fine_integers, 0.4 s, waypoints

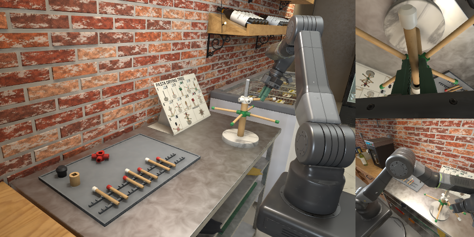R 411 -531 230, 27 33 -91, -77 63 0, 11. Base. Camera 18 759 577, 54 -76 -35, -81 -59 5
41138,-53053,23004,-11713,24709,2584,1058,0,0,0

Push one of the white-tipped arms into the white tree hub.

41329,-52809,23021,-11722,24708,2579,0,-18,-22,0
